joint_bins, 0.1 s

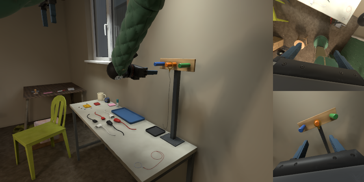R joints 123 23 -137 115 -163 81 137, 881 -101 492, 98 -17 -7, -17 -98 -13, 71. L joints -17 133 52 123 139 -87 58, 502 210 724, 0 0 -100, 0 -100 0, 110. Torso joints 791. Camera 251 -611 570, 70 68 -23, 70 -72 0

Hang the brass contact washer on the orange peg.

done
